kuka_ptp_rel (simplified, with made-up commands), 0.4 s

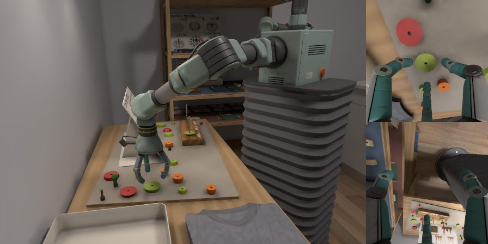R joints 110 59 -87 131 -111 121 81, 349 -261 1137, 0 0 -100, -64 77 0, 142, tips 0 -82 147, 71 41 147, -71 41 147. L joints 80 112 -114 94 -106 66 -53, 142 671 869, 0 0 -100, 96 -28 0, 67, tips 0 42 147, 36 -21 147, -36 -21 147. Torso joints 427. Base. Camera -546 1075 1306, 74 -60 -30, -63 -77 -3

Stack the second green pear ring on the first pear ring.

R: PTP_REL {A1 0.00, A2 0.06, A3 0.01, A4 0.03, A5 0.00, A6 0.00, A7 -0.03}
L: PTP_REL {A1 1.54, A2 -2.90, A3 -7.29, A4 -2.76, A5 3.14, A6 -7.07, A7 1.89}
L: GRIP(67.7)
